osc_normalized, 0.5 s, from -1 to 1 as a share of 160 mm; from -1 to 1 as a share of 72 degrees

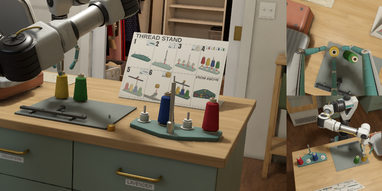R 629 -20 1032, 30 9 -95, -19 -97 -16, 60, tips 0 -37 199, 32 18 199, -31 18 199. Base. Camera -1027 -905 1414, 92 30 -25, 32 -94 6

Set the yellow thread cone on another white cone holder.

[0.000, -0.001, -0.196, 0.001, 0.001, -0.006, 0.39, 0.000, 0.026, 0.004, -0.019, -0.014, 0.000, 0.019, -0.007, 0.000, 0.000, 0.000, 0.000]
